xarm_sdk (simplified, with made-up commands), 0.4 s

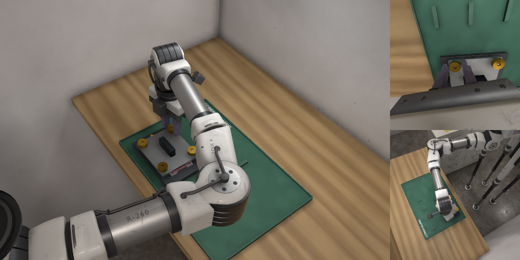R 646 341 53, 0 0 -100, 35 -94 0, 32. Base. Camera 399 -345 819, 29 62 -73, 91 -41 1
arm.set_servo_cartesian([646.5, 341.4, 53.0, -180.0, 0.0, 20.4])
arm.set_gripper_position(250)
base.move(0.0, 0.0, 0.0)

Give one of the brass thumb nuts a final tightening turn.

arm.set_servo_cartesian([646.4, 341.4, 52.7, -179.9, -0.1, 20.4])
arm.set_gripper_position(88)
base.move(-0.1, -0.1, 0.0)
